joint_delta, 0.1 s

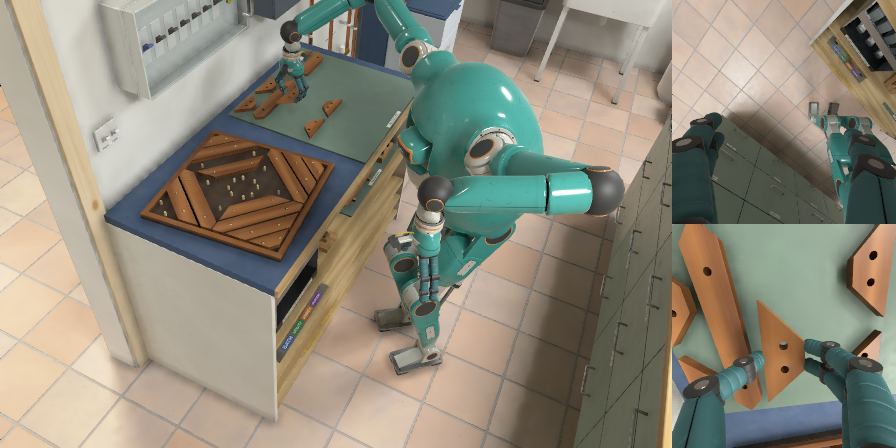R joints 53 109 -59 99 106 -63 -128, 379 -546 71, -1 0 -100, -69 72 1, 38, tips 0 -28 145, 12 28 146, -12 28 146. L joints 73 129 -52 130 -63 77 -65, 301 415 224, 0 -1 -100, 0 -100 1, 126, tips 0 75 145, 12 -74 147, -12 -74 147. Torso joints 433. Base. Camera 750 1151 1209, -23 -66 -71, -96 26 6

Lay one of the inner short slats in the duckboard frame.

R543425539522427435663485t500518494i500484496m500484496 L500501499500500500499500 B500500500
